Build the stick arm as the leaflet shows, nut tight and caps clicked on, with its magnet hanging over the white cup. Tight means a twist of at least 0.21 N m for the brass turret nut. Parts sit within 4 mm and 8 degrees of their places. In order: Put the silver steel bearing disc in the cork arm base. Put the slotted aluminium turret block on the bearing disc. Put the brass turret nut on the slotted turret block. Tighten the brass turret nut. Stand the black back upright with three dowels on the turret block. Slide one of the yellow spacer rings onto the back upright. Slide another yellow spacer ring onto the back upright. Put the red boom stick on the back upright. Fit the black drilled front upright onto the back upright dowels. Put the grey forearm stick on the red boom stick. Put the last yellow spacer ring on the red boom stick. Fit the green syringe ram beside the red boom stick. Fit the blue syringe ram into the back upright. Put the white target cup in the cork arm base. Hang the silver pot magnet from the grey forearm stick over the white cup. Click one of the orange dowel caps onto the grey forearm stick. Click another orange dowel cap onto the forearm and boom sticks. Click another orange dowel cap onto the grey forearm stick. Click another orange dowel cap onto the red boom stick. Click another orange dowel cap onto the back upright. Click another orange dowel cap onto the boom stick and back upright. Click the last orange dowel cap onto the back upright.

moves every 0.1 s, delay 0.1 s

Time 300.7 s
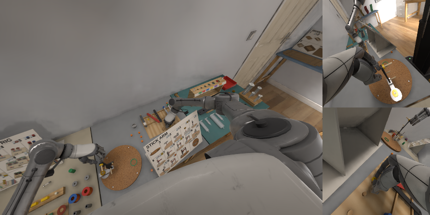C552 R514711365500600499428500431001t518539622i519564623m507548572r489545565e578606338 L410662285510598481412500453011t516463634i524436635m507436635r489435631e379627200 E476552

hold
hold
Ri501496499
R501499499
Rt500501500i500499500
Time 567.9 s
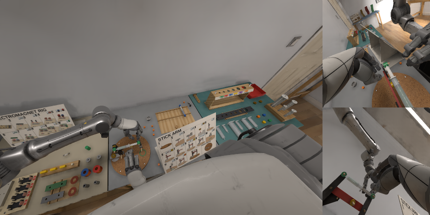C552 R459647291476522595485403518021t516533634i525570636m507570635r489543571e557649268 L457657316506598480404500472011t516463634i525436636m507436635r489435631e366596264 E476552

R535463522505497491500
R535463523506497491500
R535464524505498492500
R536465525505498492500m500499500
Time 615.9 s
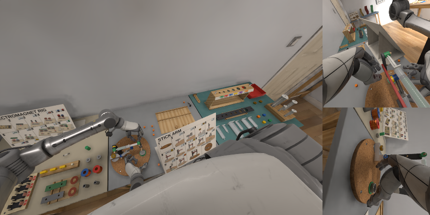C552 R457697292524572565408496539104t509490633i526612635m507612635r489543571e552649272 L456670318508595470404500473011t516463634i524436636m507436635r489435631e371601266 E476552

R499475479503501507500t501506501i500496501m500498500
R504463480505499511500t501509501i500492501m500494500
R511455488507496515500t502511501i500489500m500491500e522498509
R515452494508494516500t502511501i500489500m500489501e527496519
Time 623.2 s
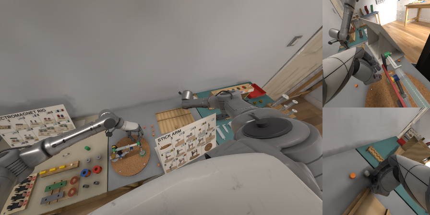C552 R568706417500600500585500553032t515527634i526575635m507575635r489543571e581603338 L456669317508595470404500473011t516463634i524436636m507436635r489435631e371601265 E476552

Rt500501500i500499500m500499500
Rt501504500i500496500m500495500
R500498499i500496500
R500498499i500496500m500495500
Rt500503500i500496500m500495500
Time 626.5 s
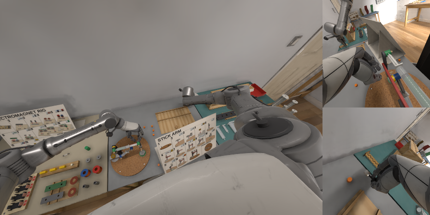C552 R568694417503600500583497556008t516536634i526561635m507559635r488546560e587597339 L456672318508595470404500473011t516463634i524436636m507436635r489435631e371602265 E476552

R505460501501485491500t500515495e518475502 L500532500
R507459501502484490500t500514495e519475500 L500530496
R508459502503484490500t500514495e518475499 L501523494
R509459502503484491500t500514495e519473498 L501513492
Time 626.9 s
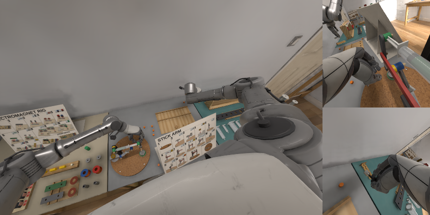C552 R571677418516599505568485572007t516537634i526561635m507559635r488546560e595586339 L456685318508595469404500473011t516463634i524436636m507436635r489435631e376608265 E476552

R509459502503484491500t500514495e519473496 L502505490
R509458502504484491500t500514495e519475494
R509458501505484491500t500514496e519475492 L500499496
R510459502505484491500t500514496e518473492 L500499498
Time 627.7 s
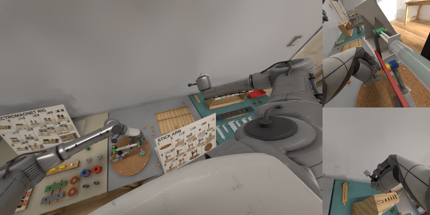C552 R580643422535589530520461590007t516536634i526561635m507559635r488546560e613562333 L457687316508595470404500473011t516463634i524436636m507436635r489435631e376610263 E476552

R504464494507485491500t500514495
R500466491507485490500t500514496
R497469487507485490500t500514496
R493472484507486491500t500514496
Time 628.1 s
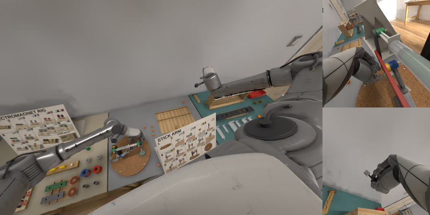C552 R581627420538580547494451587007t516536633i526561635m507559635r488546560e620552326 L457687316508595470404500473011t516463634i524436636m507436635r489435631e376610263 E476552

R490474481508486490500t500514495
R487476478508486490500t500514495
R485478475508487490500t500514495
R483480473509487490500t500514495
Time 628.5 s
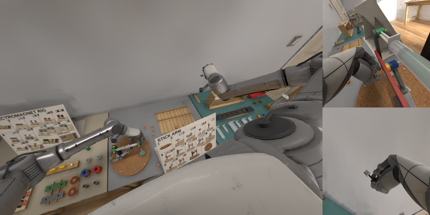C552 R576616413538568563469445577007t516537633i526561635m507559635r488546560e624545320 L457687316508595470404500473011t516463634i524436636m507436635r489435631e376610263 E476552

R480482470509487489500t500514496
R477484468510488489500t500514496
R474486465510488489500t500514496
R472488463510488489500t500514495e499503501
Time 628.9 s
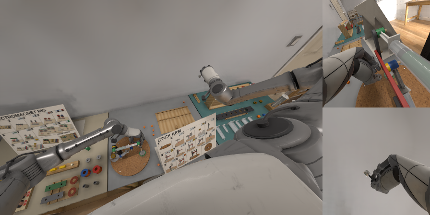C552 R566607399534549580444442559007t516536634i526561635m507559635r488546560e627542315 L457687316508595470404500473011t516463634i524436636m507436635r489435631e376610263 E476552

R470490461511488489500t500514495e498506504
R467491459511489490500t500514495
R466493458511490490500t500514495
R465495458511490490500t500514496
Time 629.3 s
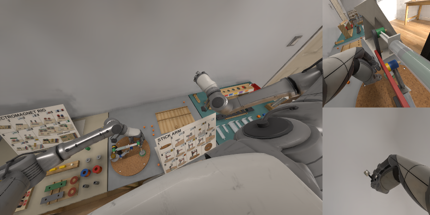C552 R552602382526531591426445539007t516537633i526561635m507559635r488546560e626546317 L457687316508595470404500473011t516463634i524436636m507436635r489435631e376610263 E476552

R465497457511490490500t499514496
R464498457511491491500t499514496
R467499460510492492500t499514495e488531515
R479500474506495495500t499514495
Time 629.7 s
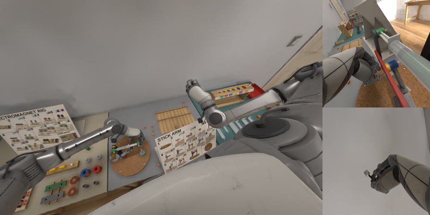C552 R537601365516514598415451521007t516536634i526561635m507559635r488546560e623559322 L457687316508595470404500473011t516463634i524436636m507436635r489435631e376610263 E476552

R491500490t499514495
R498500498t499512497i499493498m499495498
Rt499509497i499494498m499496498
Rt499509497
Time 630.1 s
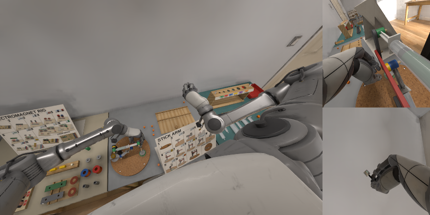C552 R535601363515512598414452519008t516536634i526561635m507559635r488546560e622561323 L457687316508595470404500473011t516463634i524436636m507436635r489435631e376610263 E476552

Rt499510497
Rt499510497 L498499499
R498500498t499510497m500497499 L497499499
Rt499510497
Rt499510497
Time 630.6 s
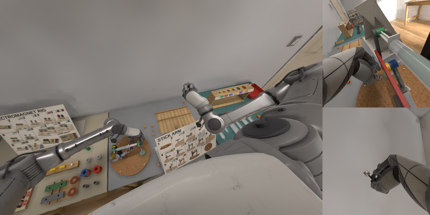C552 R535601363515512598414452519008t516536634i526561635m506559635r488546560e622561323 L456687316508595470404500473011t516463634i524436636m507436635r489435631e376610263 E476552

Rt499510497
Rt499510497
R493499490502499498500t499510497
R479500474506496495500t499510497
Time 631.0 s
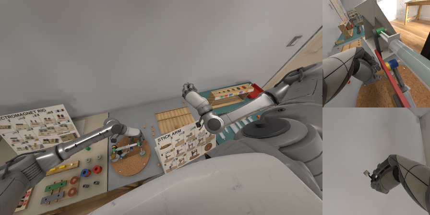C552 R534601362514510598413453518008t516536634i526561635m507559635r488546560e621562324 L456687316508595470404500473011t516463634i524436636m507436635r489435631e376610263 E476552

R468501462509493492500t499510497
R465502458510492491500t499511497m500496498e479541512
R464503457510492491500t499512497i498493498m500495498e475543511
R464504457510492490500t499514496e473543509
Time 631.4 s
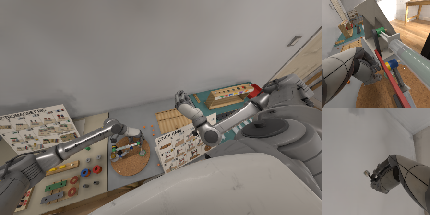C552 R521601348506498600408461504008t516536634i526561635m507559635r488546560e616575327 L456687316508595470404500473011t516463634i524436636m507436635r489435631e376609263 E476552

R465505458509492490500t499514495i498492497m500494497e470542506
R465508458509493490500t499514495e470544503 L500500498
R465510458509493489500t499514496e468543499
R465512458508493488500t499514496e468541497
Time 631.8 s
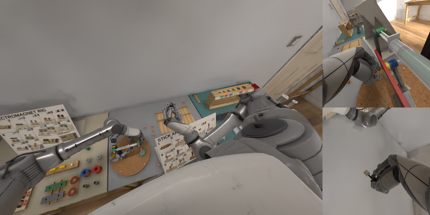C552 R506604330494484599403476490007t516537634i526561635m507559635r488546560e604595329 L456687316508595470404500473011t516463634i524436636m507436635r489435631e376610263 E476552

R466515459508493488500t499514496e468539494
R467519460507494488500t499514495e468538490
R467522462506494487500t499514495e468535487
R469525463505495485500t499514495m499495498e470533484
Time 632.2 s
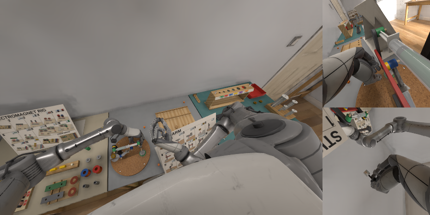C552 R491611314482476595402495480007t516537634i526561635m507559635r488546560e590613326 L456687316508595470404500473011t516463634i524436636m507436635r489435631e376610263 E476552

R471530465505497484500t499514496e472532481
R474535468504498484500t499514496e475529478
R478539471502499483500t499514496e479526476
R481543476500501483500t499514495e482523474
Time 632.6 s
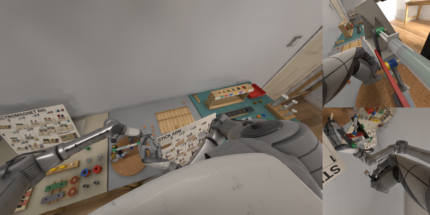C552 R479625300473474593404519478007t516537634i526561635m507559635r488546560e577627317 L456687316508595470404500473011t516463634i524436636m507436635r489435631e376610263 E476552

R485547481499503482500t499514495i498491497e486520473
R490550486498505482500t499514496e489518473
R493551490497506482500t498513496e490516474
R493551492497506482500t498513496e489514475
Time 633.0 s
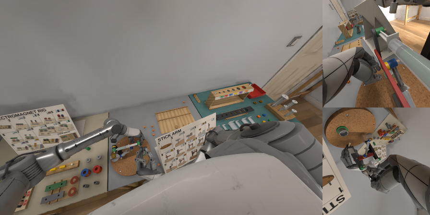C552 R473649292474483595413546484007t516537634i526561636m507559635r488546560e570639302 L456687316508595470404500473011t516463634i524436636m507436635r489435631e376610264 E476552

R494551493498505482500t498514495e489512477
R494550494498505482500t498514495e488511478
R493549496498504481500t498514495e486510481
R493547497498502481500t498513495e485508484
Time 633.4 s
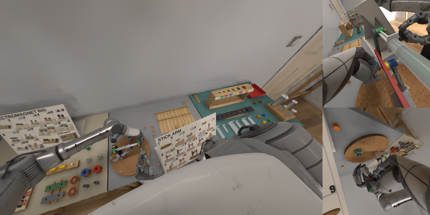C552 R470669290478490597425565489007t516537634i526561636m507559635r488546560e566643294 L456687317508595470404500473011t516463634i524436636m507436635r489435631e376610264 E476552

R493543502499500481500t498513496e486505491
R493536509499497482500t498513496
R493525516499495485500t498513496
R493511520t498514496
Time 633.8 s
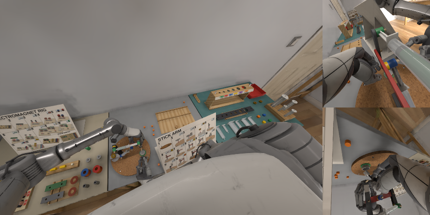C552 R467687293475496597445583489007t516537634i526561636m507559635r488546560e560645290 L456687317508595470404500473011t516463634i524436636m507436635r489435631e376610264 E476552

R496502517499499498500t498514496
R499499508t498511497i498492497m500496498
R500498502t497509497i498493497m500497498
Rt497509497
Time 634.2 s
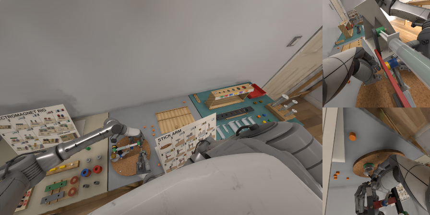C552 R465688299473498596449585487007t516537634i526561636m507559635r488546560e559644294 L456687316508595470404500473011t516463634i524436636m507436635r489435631e376610263 E476552

Rt497509497m500497499
Rt497510497
Rt497510497m500498499
Rt497510497
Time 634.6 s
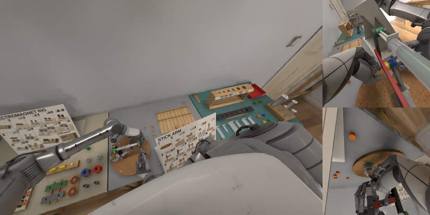C552 R465688299473499596448585487008t516536634i526561635m507559635r488546560e559644294 L456687316508595470404500473011t516463634i524436636m507436635r489435631e376610264 E476552

Rt497510497
Rt497510497m500497499
Rt497510497
R502500500t497510497 L502499500
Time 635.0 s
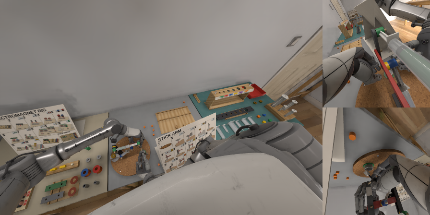C552 R465688299473498596448585487008t516536634i526561635m507559635r488546560e559644294 L456687316508595470404500473011t516463634i524436636m507436635r489435631e376610264 E476552

Rt497510497
Rt497510497
R501499499t497510497
Rt497510497
R500499499501500500500t497510497
R499500503503500498500t497510497 L501498497
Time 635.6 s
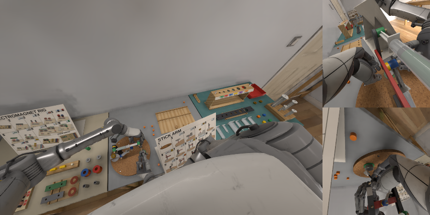C552 R465688299473499596448585487008t516536634i526561635m507559635r488546560e559644294 L457687317508595470404500473011t516463634i524436636m507436635r489435631e377610264 E476552

R498501506504500496500t497510497 L502498496
R499501505503500496500t497510497
R500500502t497510497
R500500501t497510497
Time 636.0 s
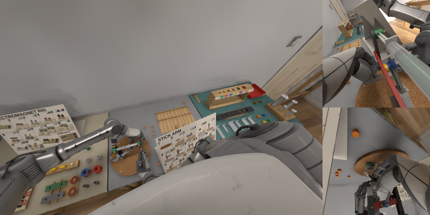C552 R465688301472495596453588491008t516536634i526561635m507559635r488546560e558644295 L457687316508595470404500473011t516463634i524436636m507436635r489435631e376610263 E476552

Rt497510497
Rt497510497
R500499499t497510497i499494498
Rt497510497
R500498500t497510497
